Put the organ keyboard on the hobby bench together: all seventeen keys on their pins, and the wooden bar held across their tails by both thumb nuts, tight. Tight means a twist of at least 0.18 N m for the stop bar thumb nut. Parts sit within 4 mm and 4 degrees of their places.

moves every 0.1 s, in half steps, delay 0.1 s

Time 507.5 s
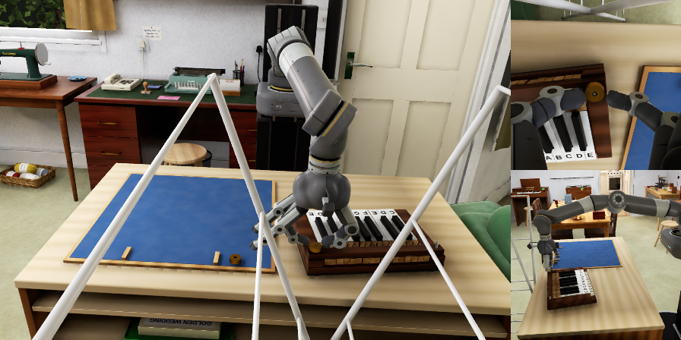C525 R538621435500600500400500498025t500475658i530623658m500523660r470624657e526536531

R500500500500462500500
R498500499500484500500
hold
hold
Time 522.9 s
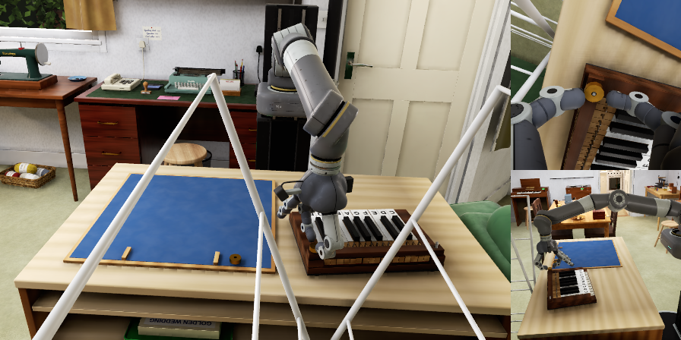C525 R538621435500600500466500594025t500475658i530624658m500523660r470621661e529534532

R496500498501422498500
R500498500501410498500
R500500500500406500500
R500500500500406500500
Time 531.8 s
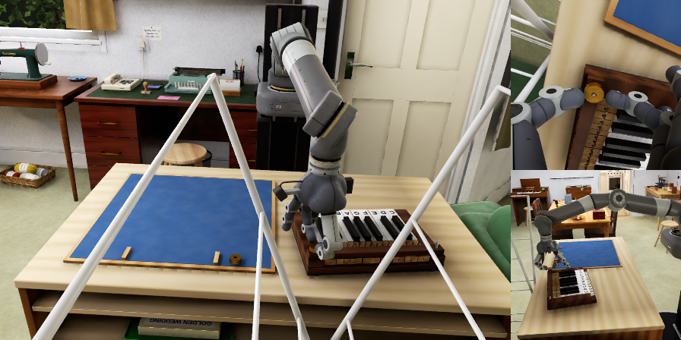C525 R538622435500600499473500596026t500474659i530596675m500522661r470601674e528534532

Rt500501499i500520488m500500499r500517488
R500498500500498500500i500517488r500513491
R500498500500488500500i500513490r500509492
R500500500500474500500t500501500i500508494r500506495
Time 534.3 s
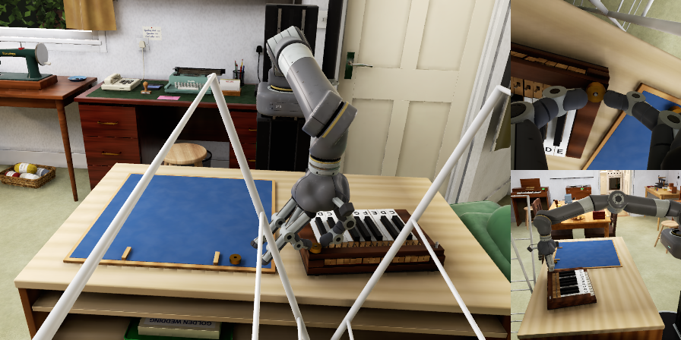C525 R538621434500600500404500472018t500478658i530623658m500519660r470620661e526537531

R499500502500580500500i500492506m500486493r500493505
R499500502500590500500t500509496i500492506m500485493r500495504e498500499
R499500502500594500500i500492506m500485492r500497502
R499500502500596500500i500492505r500499500
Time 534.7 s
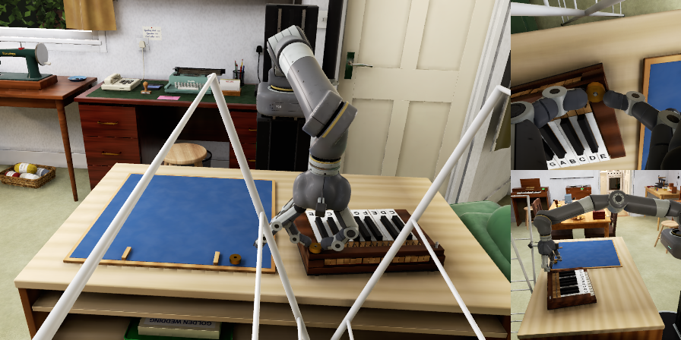C525 R538621435500600500405500531018t500478658i530614665m500519660r470609670e526536532

R499502502500594500500i500492505
R501502503500592500500i500492505r500496502
R499502502500586500500i500492505r500493504
R499502502502564501500i500492504r500492504
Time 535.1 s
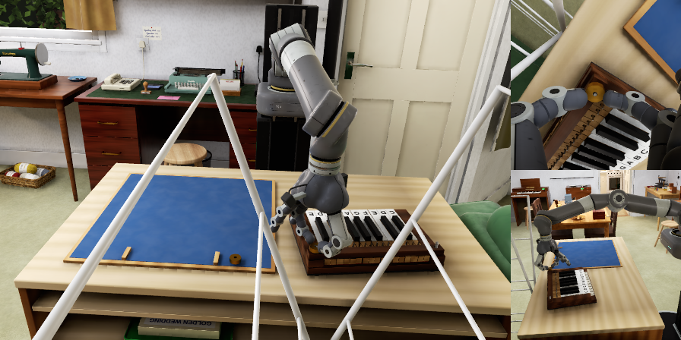C525 R538621435500600499449501586018t500478658i530604671m500519660r470607671e527535532

R499502502502538501500i500493503r500494503
R499502502500516500500i500495502r500495502
R499502502500504500500i500496502r500495502
hold
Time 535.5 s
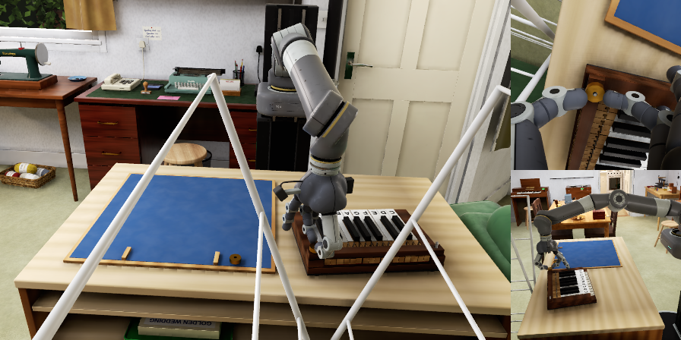C525 R538621435500600499473501596018t500478658i530596675m500519660r470598675e528534532

hold
Rt500505498i500501500m500492497r500499500
R499500502t500501500i500501499m500499500r500502499
Rt500498500m500502500
Rt500497500m500503500
Rt500497500m500504500
Ri500508497m500503500r500507497
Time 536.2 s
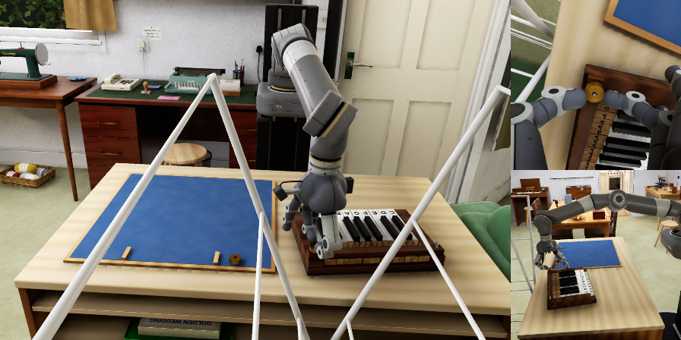C525 R538621435500600500473500596021t500476658i530595676m500520660r470597675e528534532

Ri500518490r500514492
Rt500500499i500520488r500516490
Ri500516489r500516489
Ri500512491r500512491
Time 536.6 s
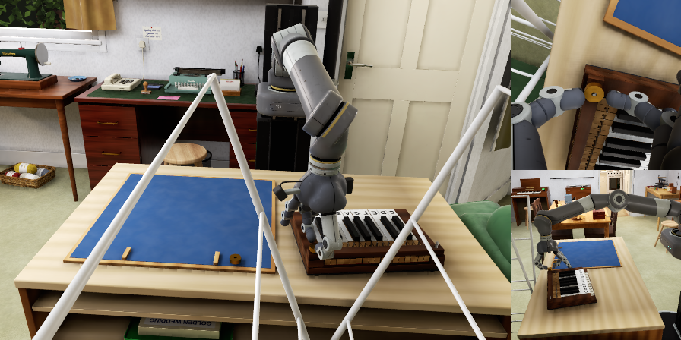C525 R538621435500600500473500596025t500475658i530610668m500523661r470609668e528534532

R500500500500494500500i500509493r500509493
R500500500500482500500r500506495
R500500500500460500500r500504497e489504500
R498498499500432500500i500501499
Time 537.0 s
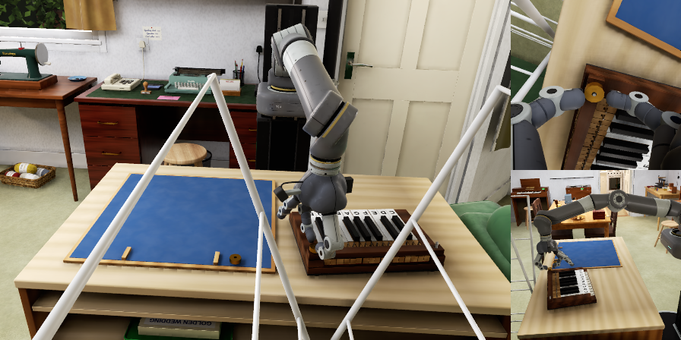C525 R538621435500600500467500594025t500475657i530623658m500523661r470622659e528535532

R497500501500414500500r500501499
R500500500500408500500
R501498498500406500500
R500498500501406498500
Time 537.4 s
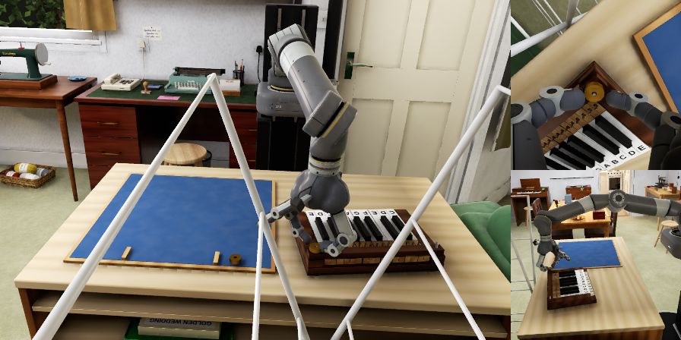C525 R538621435500600500419500558025t500475657i530624657m500523661r470624657e527535532

R500500500501406498500
R498500499500408500500
R500500500500424500500
R500500500500450500500
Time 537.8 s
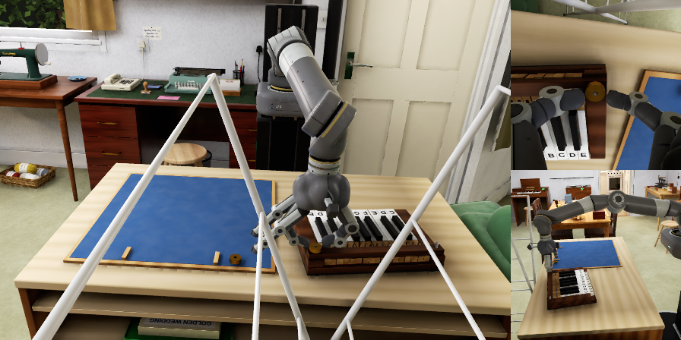C525 R538621435500600500401500490025t500475657i530624657m500523661r470624657e526536531

R500500500500474500500
hold
hold
R500500500
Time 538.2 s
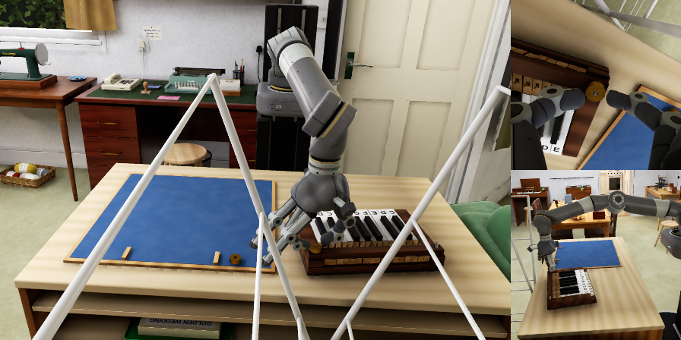C525 R538621435500600500406500465025t500475657i530624657m500523661r470624657e526537531

hold
Rt500505500m500494499
hold
R500500500
Rt500499500m500499500
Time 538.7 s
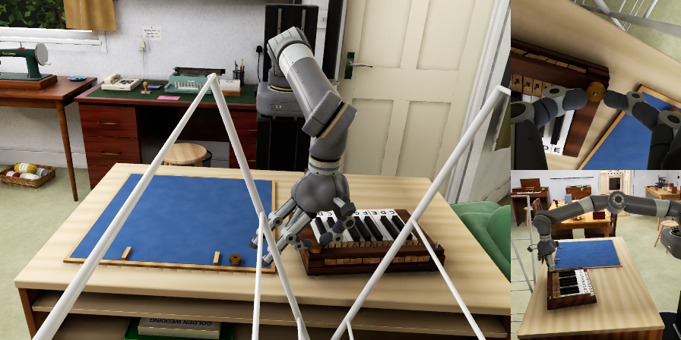C525 R538621435500600500406500465019t500478658i530624657m500519660r470624657e526537531

R500502500500506500500t500502498i500498502m500494497r500498502
R500502500500518500500t500505497i500493506m500489494r500495504e495502502
R500502500500540500500t500508496i500493506m500486493r500493506
R500502500500568500500i500492506r500492506
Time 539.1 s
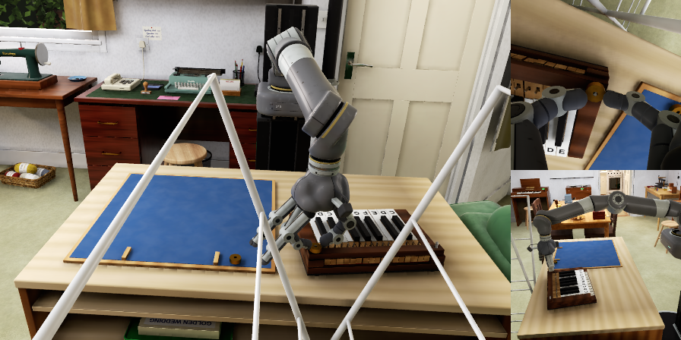C525 R538621435500600500403500476018t500477657i530621661m500519660r470621659e526537531

R499502502500586500500t500509496i500492506m500485493r500492506
R499502502500592500500i500492506r500492506
R499502502500594500500i500492505r500492505
R500502500502594501500i500492505r500492505e504502502
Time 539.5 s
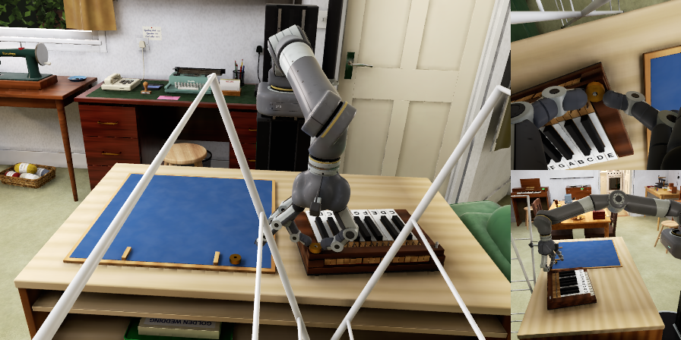C525 R538621435501600500408501540018t500477658i530611668m500519660r470612667e526536532

R500502500502594501500i500492505m500485492r500492505
R499502502500592500500i500492505r500492505
R499502502499576502500i500493504r500492504
R499502502500550500500i500496502r500492504
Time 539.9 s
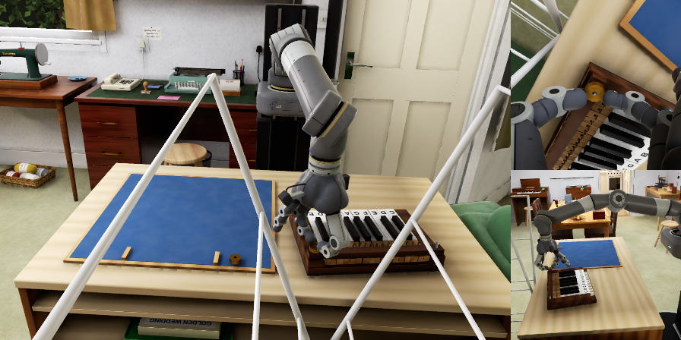C525 R538621435500600500456501590018t500477658i530602674m500518660r470602673e527535532

R499502502500526500500
R499502502502510501500i500498501r500496502
hold
hold
